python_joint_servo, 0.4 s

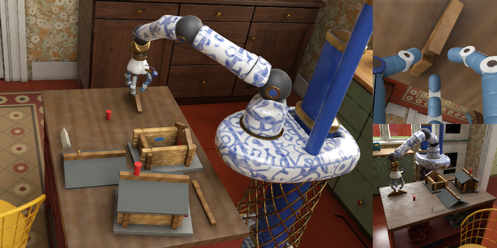R joints 35 68 -40 70 44 58 -81, 386 -479 75, -1 1 -100, 100 2 -1, 39, tips 0 -28 146, 24 14 147, -24 13 147. Torso joints 546. Base. Camera 878 1086 1077, -36 -74 -57, -93 32 17
arm.servo_j([0.603, 1.181, -0.695, 1.218, 0.771, 1.013, -1.407])
arm.gripper.move(0.039)
arm.move_thumb(0.000, -0.028, 0.146)
arm.move_index(0.024, 0.014, 0.147)
arm.move_middle(-0.024, 0.013, 0.147)
torso.move(0.546)
base.move(0.000, 0.000, 0.000)

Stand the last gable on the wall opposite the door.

arm.servo_j([0.608, 1.191, -0.688, 1.214, 0.777, 0.996, -1.411])
arm.move_middle(-0.024, 0.014, 0.147)
